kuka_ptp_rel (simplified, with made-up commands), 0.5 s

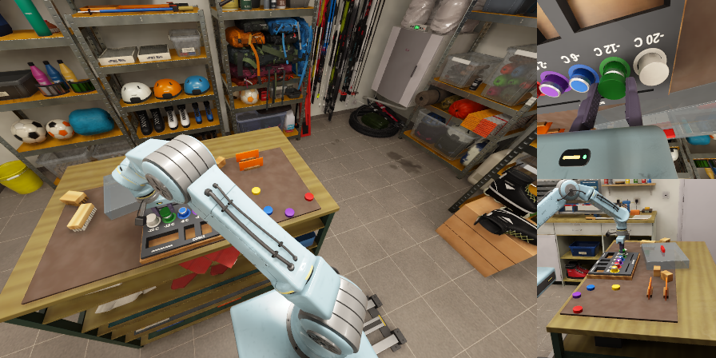R joints -40 49 -3 77 -14 63 19, 543 381 81, 0 0 -100, 0 100 0, 36. Torso joints 582. Base. Camera 16 157 672, 66 -24 -71, -35 -94 0

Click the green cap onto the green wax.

PTP_REL {A1 0.06, A2 0.92, A3 0.09, A4 0.36, A5 0.47, A6 -1.53, A7 0.47}
GRIP(26.3)
